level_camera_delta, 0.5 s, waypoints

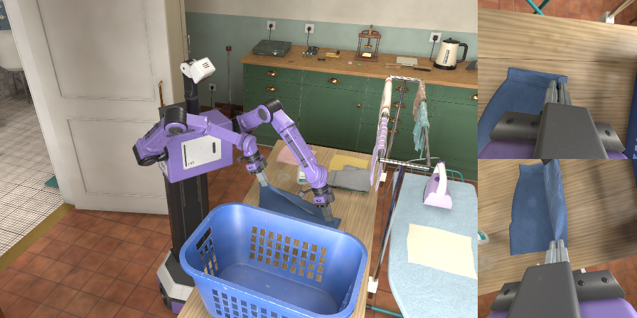R 111 1047 1475, 40 89 -20, -45 0 -89, 3. L 383 1130 1330, 31 91 -28, -49 -10 -87, 7. Base. Camera 2032, 0 53 85, 100 1 0

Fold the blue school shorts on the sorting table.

R489500485500505500497 L484500473500505500501 B500500532
